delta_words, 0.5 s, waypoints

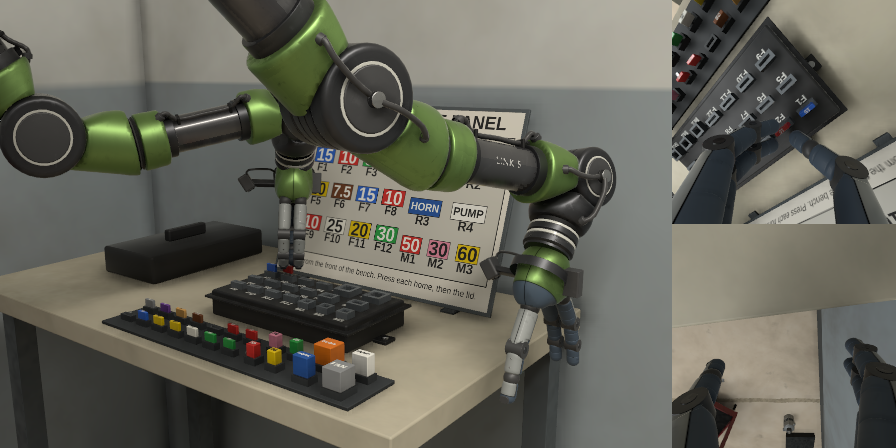R 239 371 844, 0 100 0, 66 0 75, 126, tips 0 -75 146, 12 74 147, -12 74 147. L -73 301 1119, -5 98 -18, -4 17 98, 10, tips 0 14 145, 12 -14 147, -12 -13 146. Base. Camera 376, 0 22 98, 100 1 0

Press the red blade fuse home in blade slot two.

R right 0 tipaway 0 L left 2 up 5 near 2 tipaway 5 cw 23 tipright 3 open 1t500501501i500500500m500500500 B500500500
